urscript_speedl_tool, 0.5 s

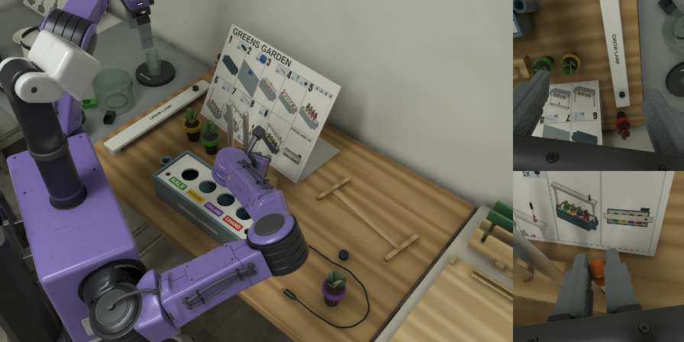R 13 1020 998, 36 60 72, 89 0 -45, 17. L -304 774 1214, 0 100 0, -46 0 89, 94. Base. Camera 1133, 0 73 68, 100 0 0

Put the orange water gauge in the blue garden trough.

speedl(in_tool([0.067, -0.073, -0.166, 0.27, 0.00, -0.20]), a=5) # right
rq_move(254) # right
speedl(in_tool([0.000, 0.000, 0.000, 0.00, 0.00, 0.00]), a=5) # left
rq_move(0) # left
set_base([0.000, 0.000, 0.000])
